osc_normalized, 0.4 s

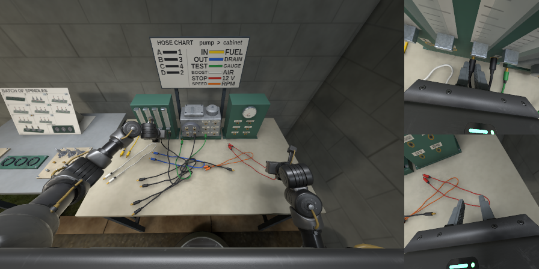R 451 -342 142, 62 -18 -76, -18 -98 8, 33. L 690 260 72, 56 0 -83, 1 -100 0, 13. Base. Head 0 48. Camera 125 0 718, 67 0 -74, 0 -100 0

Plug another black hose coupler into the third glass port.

[0.000, 0.000, 0.000, 0.000, 0.000, 0.000, 0.39, -0.080, -0.005, 0.001, 0.000, 0.000, 0.000, 0.99, 0.002, 0.000, -0.001, 0.000, 0.000]
